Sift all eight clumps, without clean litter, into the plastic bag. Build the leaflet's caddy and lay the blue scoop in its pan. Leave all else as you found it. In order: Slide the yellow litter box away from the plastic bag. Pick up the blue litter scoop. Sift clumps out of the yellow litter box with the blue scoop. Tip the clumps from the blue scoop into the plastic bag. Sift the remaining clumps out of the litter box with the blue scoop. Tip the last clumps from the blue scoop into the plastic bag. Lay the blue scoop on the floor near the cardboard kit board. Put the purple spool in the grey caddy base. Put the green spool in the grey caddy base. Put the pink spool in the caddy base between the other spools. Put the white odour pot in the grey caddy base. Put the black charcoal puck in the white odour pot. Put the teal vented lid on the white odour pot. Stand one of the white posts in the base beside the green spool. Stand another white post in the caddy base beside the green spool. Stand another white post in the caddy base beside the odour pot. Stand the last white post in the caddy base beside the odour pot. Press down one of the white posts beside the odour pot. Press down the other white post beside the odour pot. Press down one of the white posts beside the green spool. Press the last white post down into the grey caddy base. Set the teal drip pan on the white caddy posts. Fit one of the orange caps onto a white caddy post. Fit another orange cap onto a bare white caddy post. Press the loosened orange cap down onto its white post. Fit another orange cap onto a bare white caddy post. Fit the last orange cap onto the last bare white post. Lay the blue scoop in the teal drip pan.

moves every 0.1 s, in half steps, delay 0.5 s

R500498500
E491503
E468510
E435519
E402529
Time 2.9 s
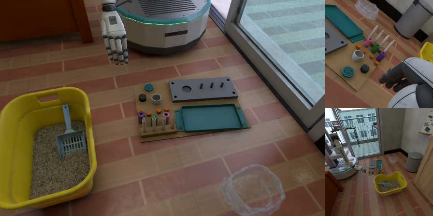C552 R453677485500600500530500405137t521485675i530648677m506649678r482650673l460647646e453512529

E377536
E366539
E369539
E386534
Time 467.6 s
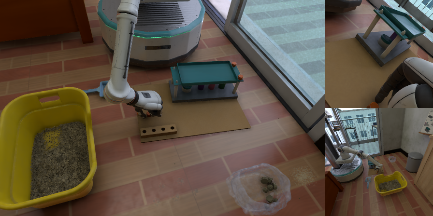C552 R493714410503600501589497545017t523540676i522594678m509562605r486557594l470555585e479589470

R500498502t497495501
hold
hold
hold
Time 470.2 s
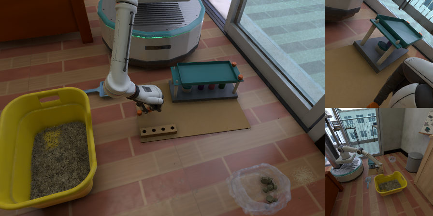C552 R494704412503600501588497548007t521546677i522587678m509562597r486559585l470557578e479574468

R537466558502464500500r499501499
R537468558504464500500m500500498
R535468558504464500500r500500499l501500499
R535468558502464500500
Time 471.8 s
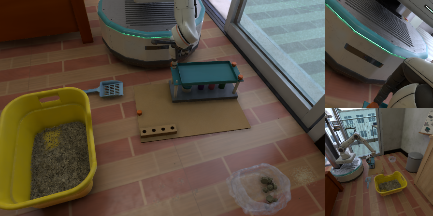C552 R524672460500600503501497600007t521547677i523587678m509563595r486559584l470557576e515523482

hold
R500502502m500500501
R500506504
R500508506
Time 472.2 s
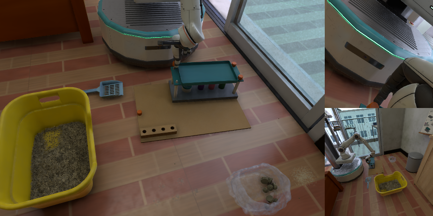C552 R525675462499600504497496600007t521547677i523587678m509563595r486559584l470557576e516526481

R500510506
R500510504
R500508502
R500508502
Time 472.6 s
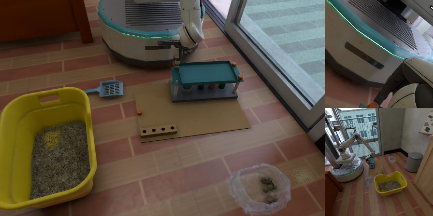C552 R526675462500600504497496600007t522547677i522587678m509563595r485559585l469557577e516526481

R500510500
R500510500
R500512500
R498512502
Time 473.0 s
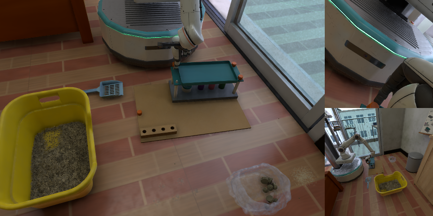C552 R525678463500600504497496600007t522547677i522587678m509563596r485559585l469557577e517527480

R498510502
R500504500
R500498500
hold
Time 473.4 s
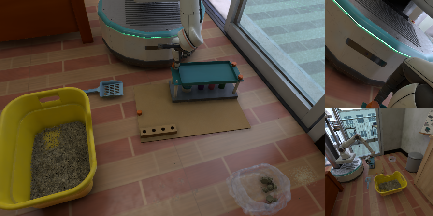C552 R526680463500600504497496600006t522547676i522587678m509563596r485559585l469557577e517529479

hold
hold
hold
hold
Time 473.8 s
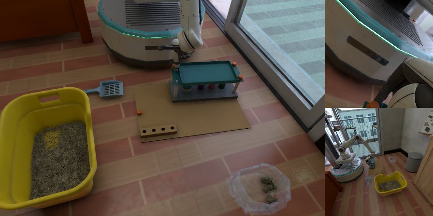C552 R525682463500600504497496600006t522548676i522587678m509563596r485559585l469557577e517530479

Rt500502500i500498500
Rt500501500i500499500
Rt500499500i500501500
Rt500498500
Rt500498500i500502500
Rt500497500i499503500
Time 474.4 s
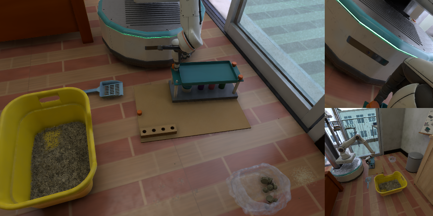C552 R525682463500600504497496600006t522548676i522587678m509563596r485559585l469557577e517530479

Rt500496500i499504500
Rt500496500
Rt500496500
Ri500502500
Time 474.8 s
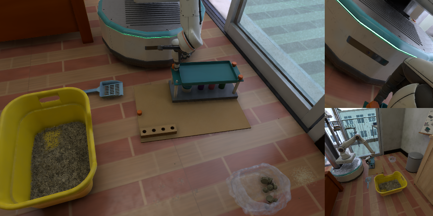C552 R525682463500600504497496600008t522546677i523588678m509563596r485559585l469557577e517530479

hold
Rt501499500
R500496500
R500486500
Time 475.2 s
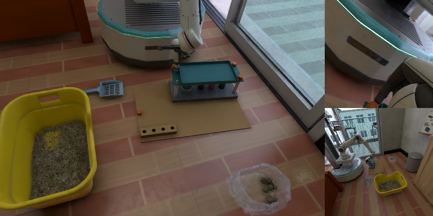C552 R525682463500600504497496600012t521543676i522591678m509563596r485559585l469557577e517530479

R500478502t500501500
R500474502
R500476502t499500500i499499500m500500503r500500503l500500502
Rm500498505l501498504
R500496500i499500500m500498506r500501504l501498504
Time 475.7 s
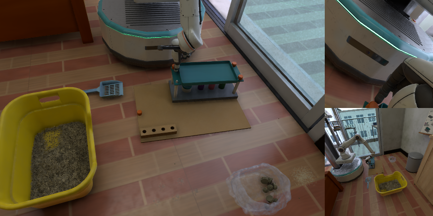C552 R525681463500600504497496600016t522541676i522592678m509563596r485559585l469557577e517529479

Rm500499505r500500503l501498504
Rt500499500r500500503l501500503
Rt500502500i500497500m499501503r500498504l501500503
R496498502t500504500i500495500
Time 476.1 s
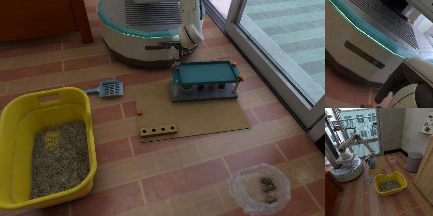C552 R526677463500600503497497600015t522542676i522593678m509563597r485559586l469557578e516526481

R494498502
R496498502t500504500i501495500m500501501
Rt500503500i501495500
Rt500503500i501495500
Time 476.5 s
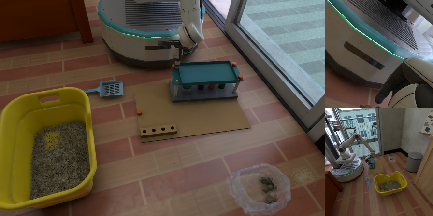C552 R526676463500600504497496600015t521541676i521593678m509561603r486559591l470555583e516526481

Rt500503500i501495500
Rt500503500i500495500
R500502500t500503500i500495500
R500508500t500503500i500495500
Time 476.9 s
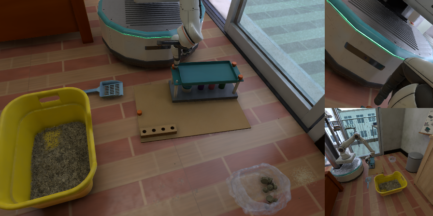C552 R525676464500600504497496600009t522545676i522588678m509561605r486557593l470555585e516526481

R500516502t499504500i500495500
R500518502i500495500
R500516500t500504500i501496500
R500516502t500504500
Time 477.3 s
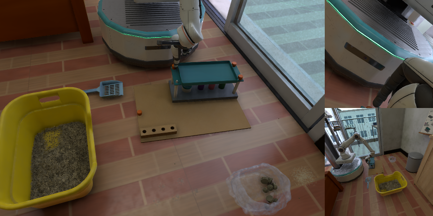C552 R525676464500600504497496600002t522549676i523582678m509562605r486557593l470555585e516526481

Rt500505500
Rt500506500i500497499
Rt500506500
Rt500501499i500502499
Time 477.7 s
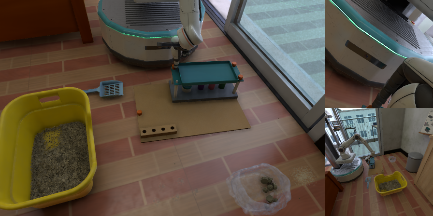C552 R525678464500600504497496600000t521552677i523577679m509562605r486557593l470555585e516527480

R500512504t500494499i499509498
R500508504t500486498i498520499
R500502502t500479498i498522496
R498496502t500479499i499514499
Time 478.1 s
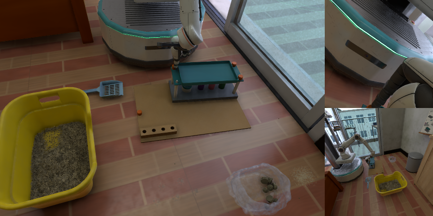C552 R525678463500600504497496600000t522553677i523577679m509562605r486557593l470555585e516527480

Rt500488500i500502500
R500496500t500500501i500496502
Rt500505502
R500496500t500506501
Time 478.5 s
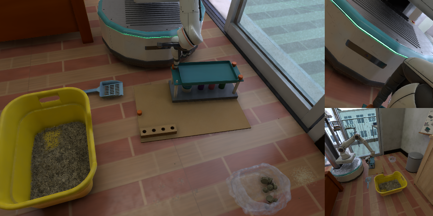C552 R525679463500600503497497600002t521551676i522585678m509562606r486557593l470555585e516527480

R500484500
R500474500
R500480500
hold
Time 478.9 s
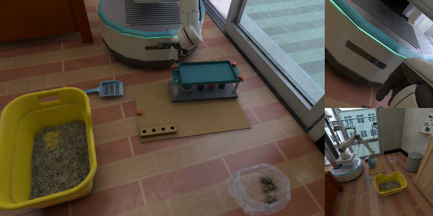C552 R525678464500600504497496600027t521532675i522598677m509562605r486557593l470555585e516527480

hold
hold
R492496492500506500500
R481496479500512500500
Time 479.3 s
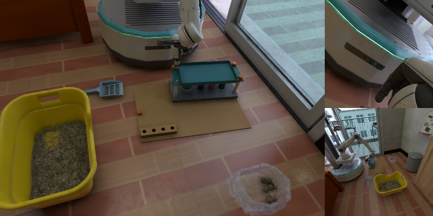C552 R525675464500600503497497600020t521537676i522596678m509562605r486557593l470555585e516524482

R468506464500522498500
R458516452500532498500
R451522446500536500500
R449522443500536500500
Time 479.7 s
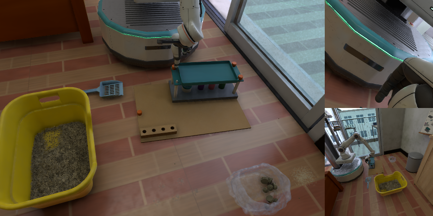C552 R525675464500600504497496600020t521537676i522596678m509562605r486557593l470555585e516525482

R449524443498536500500
R449522443498536500500
R449522441498538502500
R449522441498538502500
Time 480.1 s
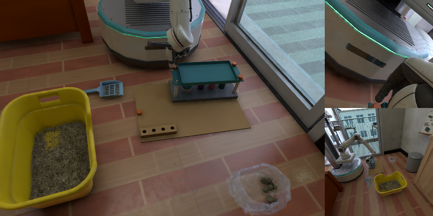C552 R517677455501600504517496598020t521538676i522596678m509562605r486557593l470555585e506530476

R449524441498536500500
R449522441498536500500
R451522444498536500500
R451522442498538502500
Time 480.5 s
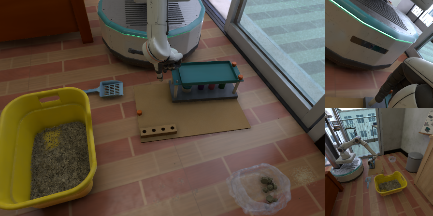C552 R506682442502600504543495590020t521538676i522596678m509562605r486557593l470555585e493540471

R449524441496538502500
R451526444496536500500
R458546452498530500500
R470562463498522502500
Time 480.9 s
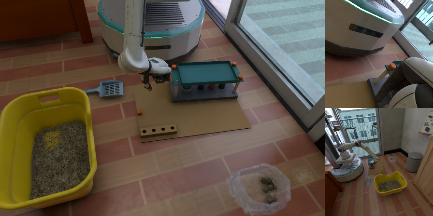C552 R495687430503600504567495574020t521538676i522596678m509562605r486557593l470555585e482551469

R483562479496514502500
R494546490
R500524498
hold
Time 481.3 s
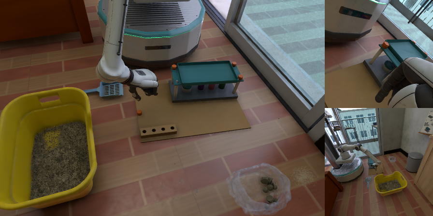C552 R485692419504600503583495555020t521538676i522596678m509562605r486557593l470555585e475560469

hold
hold
R502510498
R504522494
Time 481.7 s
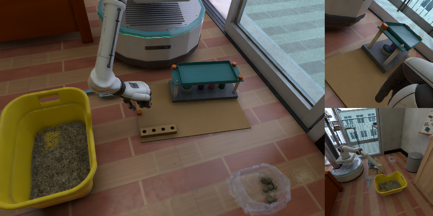C552 R480705414504600502589495545020t521538676i522596678m509562605r486557593l470555585e471577470

R504534496
R504538496
R502534498
R500526500
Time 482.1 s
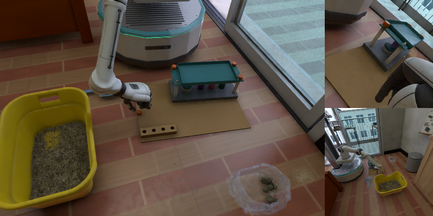C552 R480705414504600501589496545020t521538676i522596678m509562605r486557593l470555585e471576470

R500512500
hold
hold
R500502498t500504500i500496500
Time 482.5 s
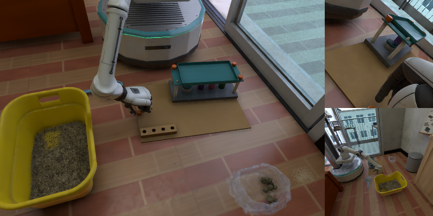C552 R481711413504600502589496545020t521538676i522596678m509562605r486557593l470555585e472586471

Rt500510500i500491500
Rt500501500i500498500m500500499l500500499
Rt500503499i500494499m500500496r500501496l500501497
Rt500503499i500493499m500500495r500500496l501500496
R500498500i500493499m500500495r500500496l501501496
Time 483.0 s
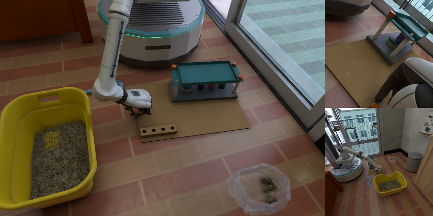C552 R481714413504600502589495546020t521538676i522596678m509562605r486557593l470555585e472591472

R500482500500500502500m500500495r500500496l501501496
R504462502500498502500t500502500m500500496r500501496
R520442509500486500500m500500496l500501497
R537436520500474500500i500499500m500500498r500501498
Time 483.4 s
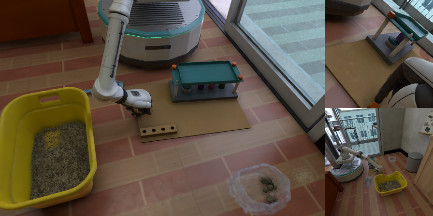C552 R481714412504600502589495546014t521542676i522593678m509562604r486557593l470555584e473591472

R549442526500468500500
R555450531500464500500m500500501r500501500l501500500
R556454533502462500500t500502500i500498500
R558454533502462500500t500503499i500497499
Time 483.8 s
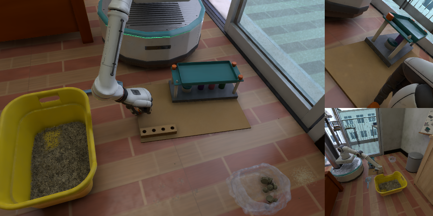C552 R482709413504600502588496547008t522546676i522588677m509562597r486558586l470557578e473580470

R556456533502462498500i500496499m500500499r499500499
R557456531504460498500t500504499l500500499
R557456531504462500500m500501498r500501498
R559456531502462500500
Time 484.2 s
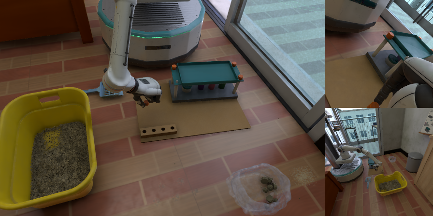C552 R491699418503600501576497565008t522546676i522588678m509562596r486558585l470557577e480567468

R557456531502462500500r500501499
R557458531502462500500
R557458531502462500500
R555458531502464500500
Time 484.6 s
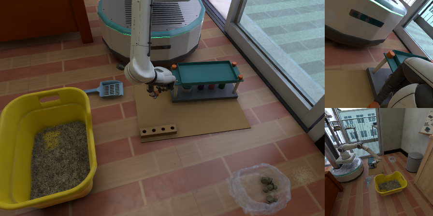C552 R503689424503600502554497584007t522547676i522587678m509562595r486558585l470557577e491556468

R555460529502464498500
R549468526502468498500
R533494520502478500500
R516518509502490500500
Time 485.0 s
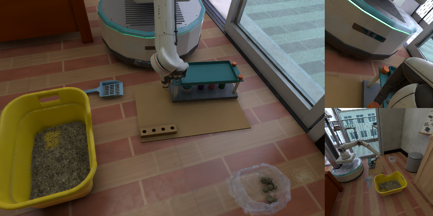C552 R518679432501600503525497597007t521547676i522588678m509563594r486559584l469557576e506544471

R506520504
R500506500
hold
hold
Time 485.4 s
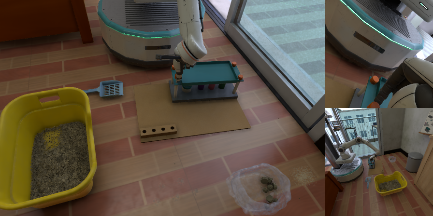C552 R529672437500600503499497600007t521547676i522588678m509563594r486559584l469557576e516538475

hold
R496502502
R494506502
R492508502
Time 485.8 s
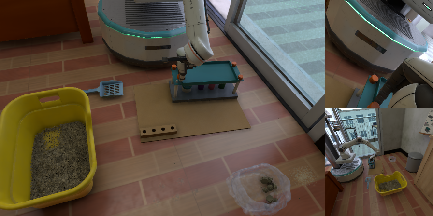C552 R530675438500600504497496600007t521547676i522588678m509563594r486559584l469557576e517541474

R492506502
R492506502
R492506502
R496508502
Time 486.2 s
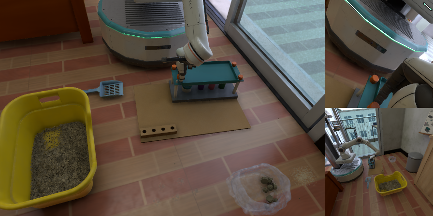C552 R529676438500600504497496600007t521547676i522588678m509563594r486559584l469557576e516541474

R498508500
R500510500
R500510500
R500510500
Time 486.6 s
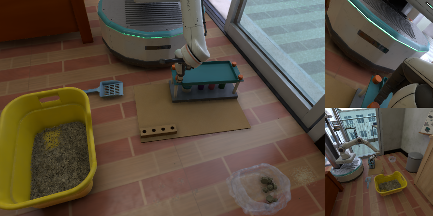C552 R527678439500600505497495600007t521547676i522588678m509563594r486559584l469557576e515542473

R500510500
R500510502
hold
Rt501503499
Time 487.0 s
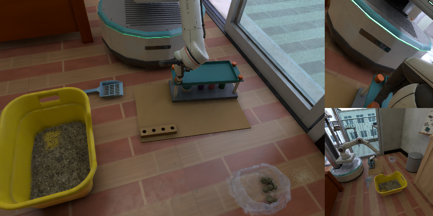C552 R527680439500600505497495600007t521547676i522587678m509563594r486559584l469557576e515543473

hold
R500500500
Rt501503500i500498500
Rt500501500i500499500
